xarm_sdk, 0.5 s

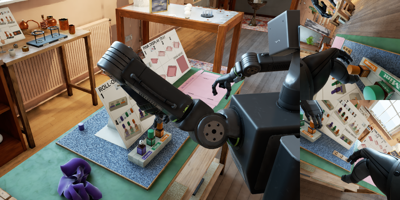R 492 2 1071, 0 0 -100, 77 64 0, 41, tips 12 12 105, 20 66 106, 6 67 106, -8 34 55, -18 33 50. L 441 280 977, 23 13 -96, -54 84 -1, 44, tips 13 -11 105, 20 -68 106, 5 -68 106, -9 -34 53, -18 -33 47. Base. Camera -500 443 1678, 85 -10 -52, -12 -99 0
right.set_servo_cartesian([491.6, 2.5, 1071.4, -179.9, 0.0, 129.6])
right.set_gripper_position(436)
right.move_thumb(12.3, 12.5, 104.8)
right.move_index(20.0, 66.1, 105.5)
right.move_middle(5.7, 66.9, 105.6)
right.move_ring(-8.1, 34.1, 55.3)
right.move_little(-17.9, 32.5, 50.0)
left.set_servo_cartesian([440.8, 280.5, 976.7, -179.2, 15.4, -147.4])
left.set_gripper_position(463)
left.move_thumb(12.8, -11.2, 104.6)
left.move_index(19.8, -67.6, 105.5)
left.move_middle(4.9, -67.8, 105.5)
left.move_ring(-8.5, -34.2, 52.5)
left.move_little(-18.0, -33.3, 47.5)
base.move(0.0, 0.0, 0.0)

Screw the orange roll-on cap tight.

right.set_servo_cartesian([491.6, 3.3, 1071.4, -179.8, 0.0, 129.6])
right.set_gripper_position(439)
right.move_thumb(12.5, 12.5, 104.8)
right.move_index(20.0, 66.3, 105.5)
right.move_middle(5.6, 66.9, 105.5)
right.move_ring(-8.2, 34.1, 54.9)
right.move_little(-17.7, 32.5, 50.0)
left.set_servo_cartesian([442.8, 283.6, 977.0, -179.8, 0.4, -157.6])
left.set_gripper_position(467)
left.move_thumb(12.9, -10.9, 104.6)
left.move_index(19.8, -67.8, 105.5)
left.move_middle(4.9, -67.9, 105.5)
left.move_ring(-8.5, -34.1, 54.8)
left.move_little(-18.0, -33.3, 48.5)
